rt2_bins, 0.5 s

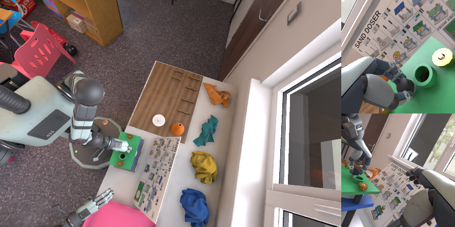R 482 -99 986, -14 64 -75, 49 71 51, 81, tips 13 -31 89, 17 110 89, 3 111 91, -10 111 88. L 422 116 944, 0 5 -100, -87 -50 -2, 19, tips 14 -23 104, 21 -56 105, 6 -54 106, -8 -36 47. Base. Camera 625 131 1829, -14 33 -93, 79 60 10

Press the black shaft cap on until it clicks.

0 128 128 128 128 128 128 0 128 128 128 128 128 128 128 128 128 128 128 128 128 128 128 128 128 128 179 127 143 132 129 119 130 129 118 132 128 128 128 128 128 128
